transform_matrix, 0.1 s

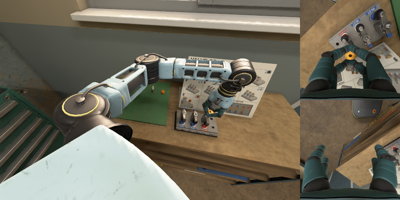R 376 -263 304, 0 0 -100, 0 100 0, 112, tips 19 -66 131, 19 66 131, -19 66 131, -19 -66 131. L 504 102 132, 0 0 -100, -8 100 0, 0, tips 20 3 130, 19 -4 130, -19 -3 130, -19 4 130. Base. Head 51 50. Camera 102 59 565, 40 50 -77, 78 -63 0
right matrix: -1.000 0.000 -0.002 0.376 0.000 1.000 0.002 -0.263 0.002 0.002 -1.000 0.304; gripper: 0.112; thumb: 0.019 -0.066 0.131; index: 0.019 0.066 0.131; middle: -0.019 0.066 0.131; ring: -0.019 -0.066 0.131
left matrix: -0.997 -0.083 -0.001 0.504 -0.083 0.997 -0.003 0.102 0.001 -0.003 -1.000 0.132; gripper: 0.000; thumb: 0.020 0.003 0.130; index: 0.019 -0.004 0.130; middle: -0.019 -0.003 0.130; ring: -0.019 0.004 0.130
base: 0.000 0.000 0.000
head: 0.889 0.875

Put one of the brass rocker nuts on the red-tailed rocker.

right matrix: -1.000 0.000 -0.002 0.376 0.000 1.000 0.001 -0.263 0.002 0.001 -1.000 0.304
left matrix: -0.959 -0.283 -0.002 0.503 -0.283 0.959 -0.002 0.102 0.002 -0.002 -1.000 0.131; thumb: 0.019 -0.001 0.128; index: 0.019 0.005 0.125; middle: -0.019 0.005 0.125; ring: -0.019 -0.005 0.125
